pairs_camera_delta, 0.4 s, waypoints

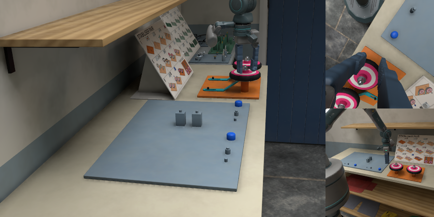R 301 -148 1571, 5 94 35, -99 8 -6, 35. Base. Camera 536, -5 -94 -34

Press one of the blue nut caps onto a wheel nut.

position x=-13 y=+38 z=-37 rotation rx=-2.0 ry=-31.9 rz=-11.1 | base forward=+0 left=+0 turn_left=+0.0
